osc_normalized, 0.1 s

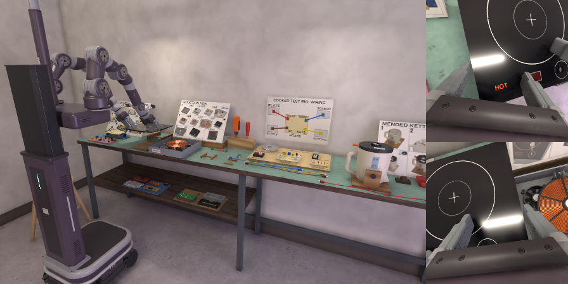R 540 -142 150, 61 3 -79, -2 -100 -5, 94. L 508 45 143, 39 -33 -86, -35 -92 19, 94. Base. Camera -838 -1308 575, 86 43 -29, 44 -90 -1

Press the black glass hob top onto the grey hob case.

[0.001, -0.003, -0.001, 0.000, 0.000, 0.000, -0.99, 0.000, 0.000, 0.000, 0.000, 0.000, 0.000, -1.00, -0.005, -0.020, -0.002]
